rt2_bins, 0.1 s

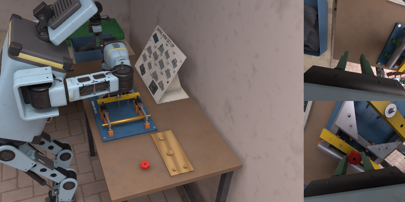R 410 86 103, 0 0 -100, -64 -76 0, 40. L 395 385 182, 0 0 -100, 1 -100 0, 36. Base. Camera 133 -1350 1036, 27 76 -60, 95 -32 2

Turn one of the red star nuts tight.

0 128 128 128 128 128 91 140 128 128 128 128 128 128 172 128 128 128
